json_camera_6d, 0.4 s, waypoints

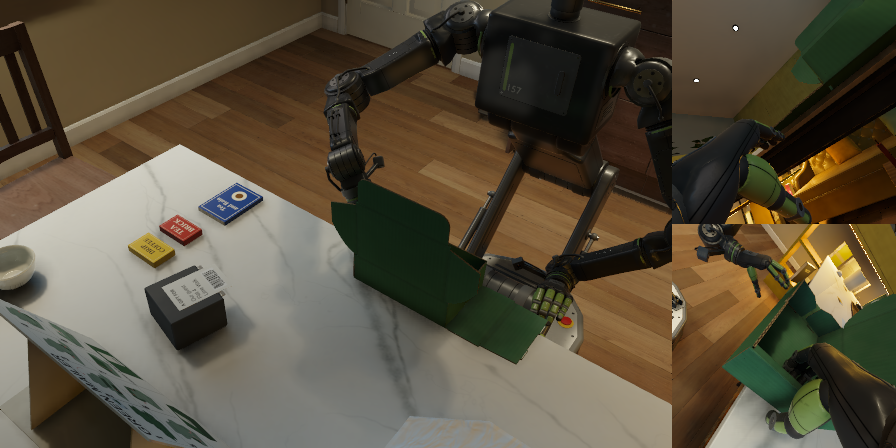R 91 73 1394, -12 83 54, 80 40 -45, 49, tips 15 15 124, 21 79 126, 4 79 126, -12 79 121, -28 81 109. L 417 217 1376, -46 81 -37, 16 48 86, 96, tips 15 10 124, 21 -102 126, 4 -104 125, -13 -104 122, -28 -103 103. Base. Camera 1713, 1 -77 -64
{"right": {"position": [0.091, 0.073, 1.394], "rotation": [0.591, -0.379, 0.712, 0.798, 0.404, -0.448], "gripper": 0.049, "thumb": [0.015, 0.015, 0.124], "index": [0.021, 0.079, 0.126], "middle": [0.004, 0.079, 0.126], "ring": [-0.012, 0.079, 0.121], "little": [-0.028, 0.081, 0.109]}, "left": {"position": [0.417, 0.217, 1.376], "rotation": [-0.874, -0.335, 0.352, 0.160, 0.485, 0.860], "gripper": 0.096, "thumb": [0.015, 0.010, 0.124], "index": [0.021, -0.102, 0.126], "middle": [0.004, -0.104, 0.125], "ring": [-0.013, -0.104, 0.122], "little": [-0.028, -0.103, 0.103]}, "base": [0.000, 0.000, 0.000]}

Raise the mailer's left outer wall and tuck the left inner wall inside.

{"right": {"position": [0.092, 0.085, 1.406], "rotation": [0.587, -0.387, 0.712, 0.797, 0.429, -0.424], "gripper": 0.058, "thumb": [0.015, 0.015, 0.124], "index": [0.022, 0.097, 0.126], "middle": [0.004, 0.080, 0.126], "ring": [-0.012, 0.079, 0.121], "little": [-0.028, 0.081, 0.109]}, "left": {"position": [0.402, 0.228, 1.359], "rotation": [-0.870, -0.340, 0.358, 0.163, 0.487, 0.858], "gripper": 0.096, "thumb": [0.015, 0.010, 0.124], "index": [0.021, -0.104, 0.126], "middle": [0.004, -0.103, 0.125], "ring": [-0.013, -0.104, 0.122], "little": [-0.028, -0.103, 0.104]}, "base": [0.000, 0.000, 0.000]}
